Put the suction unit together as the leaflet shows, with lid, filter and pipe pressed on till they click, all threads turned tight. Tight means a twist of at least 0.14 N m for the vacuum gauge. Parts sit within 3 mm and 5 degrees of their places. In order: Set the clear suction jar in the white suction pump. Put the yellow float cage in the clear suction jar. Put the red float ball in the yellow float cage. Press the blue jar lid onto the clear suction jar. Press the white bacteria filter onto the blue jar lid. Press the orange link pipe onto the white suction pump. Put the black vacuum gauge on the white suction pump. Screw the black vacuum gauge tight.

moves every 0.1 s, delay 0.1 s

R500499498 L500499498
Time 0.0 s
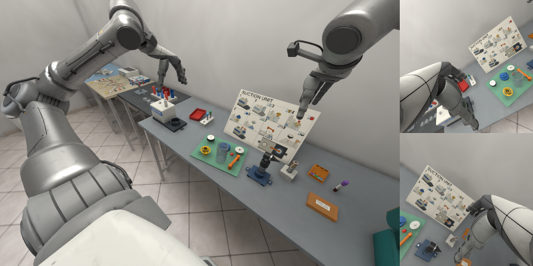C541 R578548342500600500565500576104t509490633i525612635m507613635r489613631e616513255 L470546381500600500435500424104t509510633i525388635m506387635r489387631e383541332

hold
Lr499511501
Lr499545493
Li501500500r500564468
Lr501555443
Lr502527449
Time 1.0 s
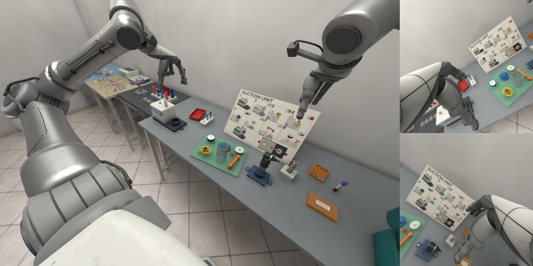C541 R578548342500600500565500576104t509490633i525612635m507613635r489613631e616513255 L470546381500600500435500424104t509510633i526388635m506387635r489457573e383541332

R500492498e499494502 L500492498e500491500
R500485498e499487502 L500485498e500484500
R500480498e499482501 L500479498e501479500
R500475498e498480501 L500474497e502477501
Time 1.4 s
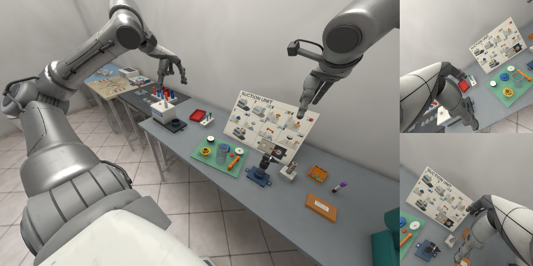C541 R578548342500600500565500576104t509490633i525612635m507613635r489613631e616512255 L470545381500600500435500424104t509510633i526388635m506387635r489456572e383539332

R500476498e498480502 L500476498e501477501
R500478498e499480502 L500478498e500477500
R501478499e499479502 L500477498e500477500
R500478498e499479501 L500477498e500477500
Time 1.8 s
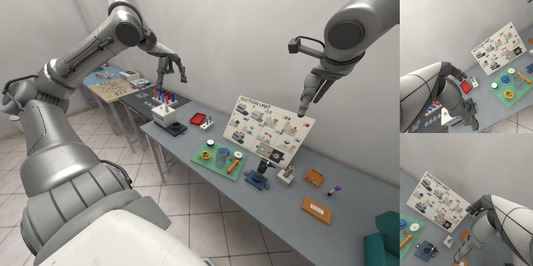C541 R578547342500600500565500576104t509490633i525612635m507613635r489613631e615511255 L470544381500600500435500424104t509510633i526388635m506387635r489456572e384538332

R500479498e499481501 L500479498e500478500
R500479498e499482502 L500480498e501479500
R500480498e499482502 L500480498e500480500
R500480498e499482502 L500480498e500479500
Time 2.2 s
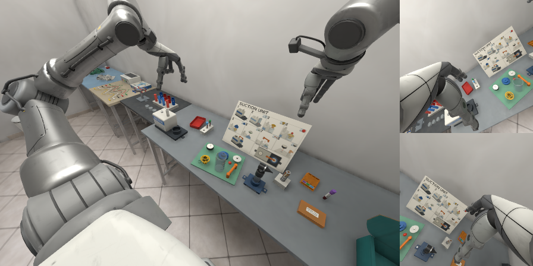C541 R578546342500600500565500576104t509490633i525612635m507613635r489613631e615511255 L470544381500600500435500424104t509510633i526388635m506387635r489456572e384538332

R500480498e500482502 L500480498e500479500
R500479498e499481502 L500479498e500478500
R500481498e500481501 L500480498e500479500
R500486498e500485502 L500485497e500483500
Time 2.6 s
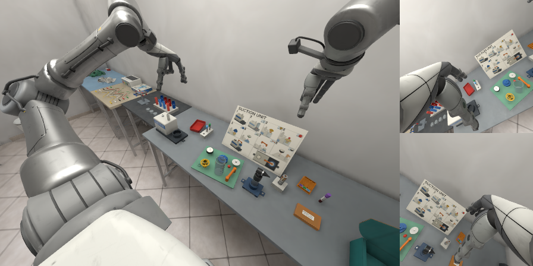C541 R578547342500600500565500576104t509490633i525612635m507613635r489613631e616512255 L470544381500600500435500424104t509510633i526388635m506387635r489456572e383539332

R500493498e500493502 L501492497
R500498498
L500499499
hold
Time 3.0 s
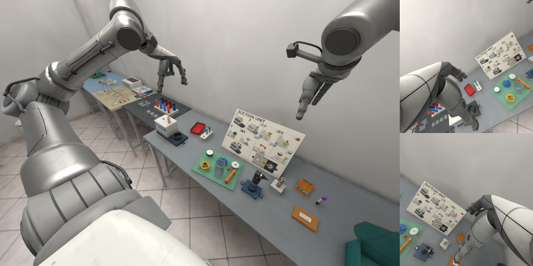C541 R578549342500600500565500576104t509490633i525612635m507613635r489613631e616514255 L470546381500600500435500424104t509510633i526388635m506387635r489456572e383541332

hold
hold
B500504500
B500514500
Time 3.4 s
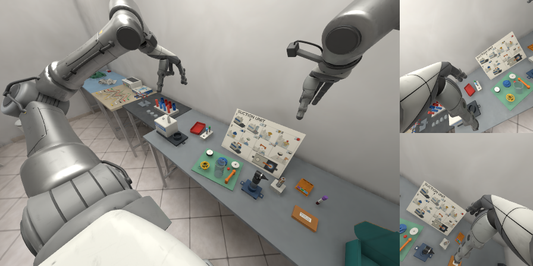C541 R578548342500600500565500576104t509490633i525612635m507613635r489613631e615514256 L470546381500600500435500424104t509510633i526388635m506387635r489456572e383541332

B500526500
B501537500
B501545500
B501550500
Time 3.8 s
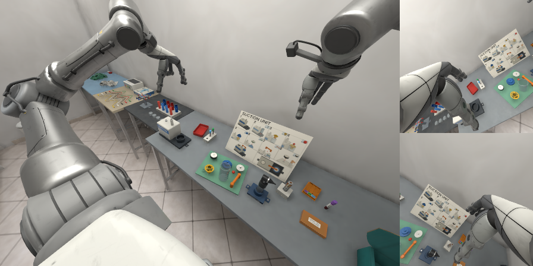C541 R578549343500600500565500576104t509490633i525612635m507613635r489613631e615514256 L470546382500600500435500424104t509510633i526388635m506387635r489456572e382541333

B501551500
B501548499
B500541499
B500533500
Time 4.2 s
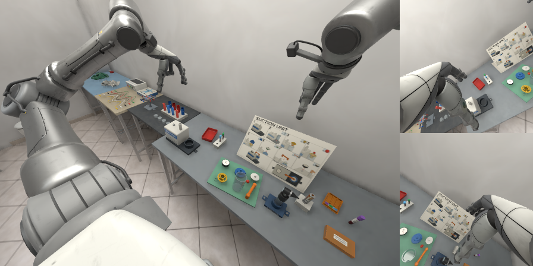C541 R579548342500600500565500576104t509490633i525612635m507613635r489613631e617514254 L471546381501600499435500424104t509510633i526388635m506387635r489456572e385540331

B500522500
B500510500
hold
hold
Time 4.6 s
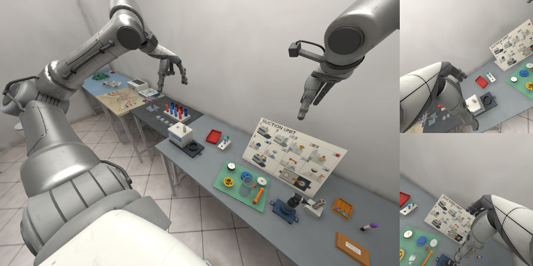C541 R579548342500600500565500576104t509490633i525612635m507613635r489613631e617514254 L471546380500600500435500424104t509510633i526388635m506387635r489456572e384540331

hold
hold
R496499501
hold
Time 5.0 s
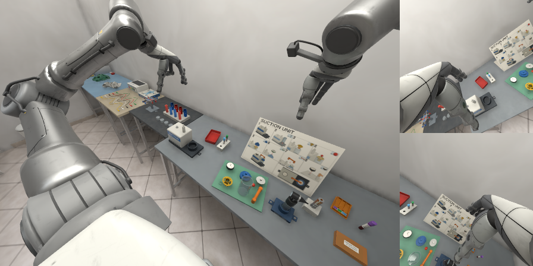C541 R578548342500600500565500576104t509490633i525612635m507613635r489613631e615514256 L470546381500600500435500424104t509510633i526388635m506387635r489456572e383541332

hold
hold
hold
hold
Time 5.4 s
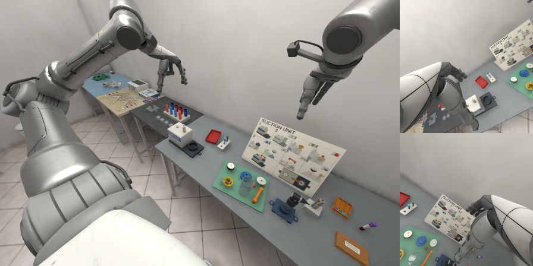C541 R578548342500600500565500576104t509490633i525612635m507613635r489613631e616514255 L470546381500600500435500424104t509510633i526388635m506387635r489456572e383540332

L499501500
L497508503499498500500
L496516507498497499500e501514503
L496525511498496499500e503522505
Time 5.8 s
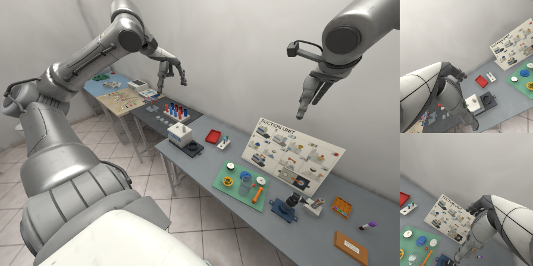C541 R578548342500600500565500576104t509490633i525612635m507613635r489613631e616514255 L470550383501600498436499423104t509510633i526388635m506387635r489456572e383544332

L498535513498495500500e503528506
L501544514497494500500e507535507
L506552513496494500500e509542507
L513561510495495500500e514547508
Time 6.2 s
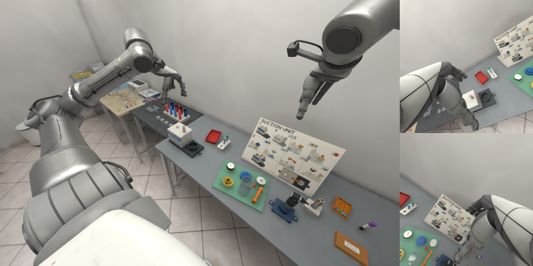C541 R578549342500600500565500576104t509490633i525612635m507613635r489613631e616514255 L470569390501600493443495418104t509510633i526388635m506387635r489456572e386559335

L523567505495497500500e522552510
L535570499496499501500e528555510
L547570491497501502500e537555511
L558567482498503501500e544555510
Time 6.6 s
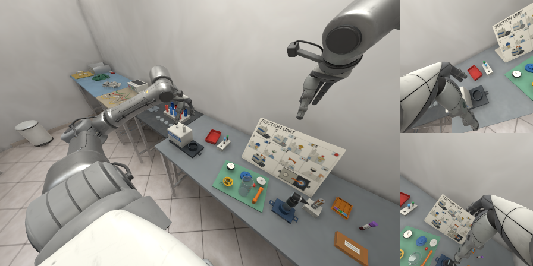C541 R578548342500600500565500576104t509490633i525612635m507613635r489613631e616514255 L484600390500599485445487417104t509510633i526388635m506387635r489456572e398582339

L567560472500505501500e549552508
L574552463501508501500e554547507
L577543455502510500500
L577533449504512499500
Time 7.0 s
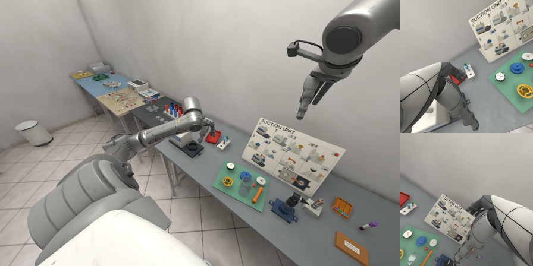C541 R578548342500600500565500576104t509490633i525612635m507613635r489613631e615513255 L515624375496599485437486424104t509510633i526388635m506387635r489456572e420602342

L573524445505513498500
L566516444505512498500e554523499
L558509445505511497500e549516498
L549504449505511496500e542512497
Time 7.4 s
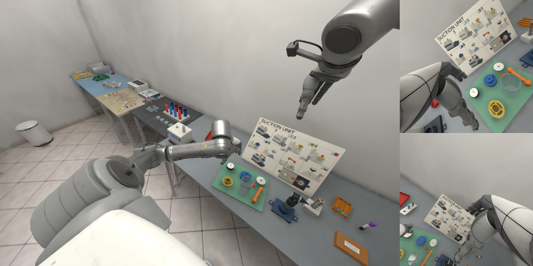C541 R578548342500600500565500576104t509490633i525612635m507613635r489613631e615513255 L544632353496600494424493436104t509510633i526388635m506387635r489456572e444612342

L539501456505510496500e535509496
L528500466504507497500e527506496
L517499476502505498500e518503497
L508499487e509501499
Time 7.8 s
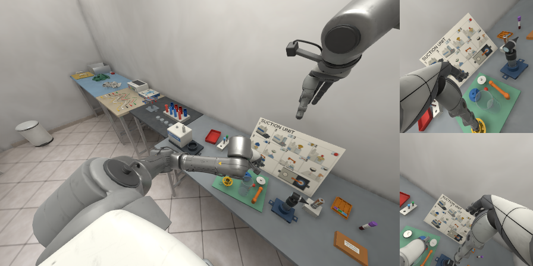C541 R578548342500600500565500576104t509490633i525612635m507613635r489613631e615513256 L557633338499600500417500444104t509510633i526388635m506387635r489456572e456615340

hold
hold
hold
hold
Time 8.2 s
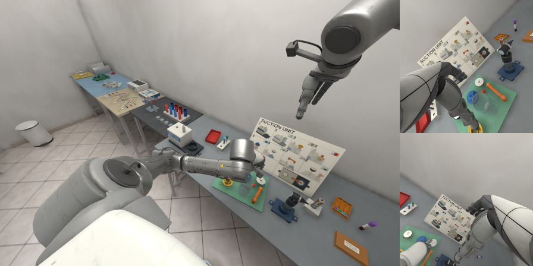C541 R578548342500600500565500576104t509490633i525612635m507613635r489613631e615513255 L558632337500600500417500445104t509510633i526388635m506387635r489456572e456615340

hold
L499498498
hold
hold
L500508498t500497501i500502501m500501500
